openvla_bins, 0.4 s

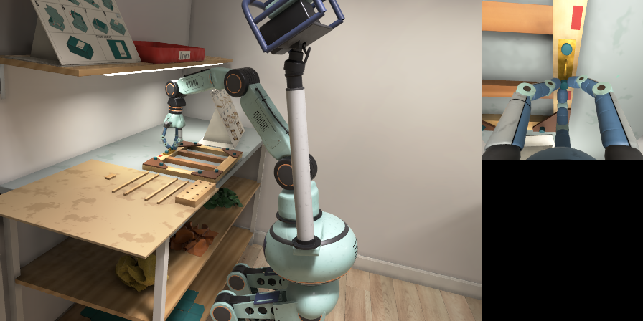R -300 -64 1690, -12 95 30, -74 -29 61, 12, tips 0 -12 146, 15 9 146, -11 6 146. Base. Camera 534, 12 -95 -31

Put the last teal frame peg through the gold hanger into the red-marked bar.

127 130 129 128 128 128 0 128 128 128 129 129 128 128 128 128 128 128 128
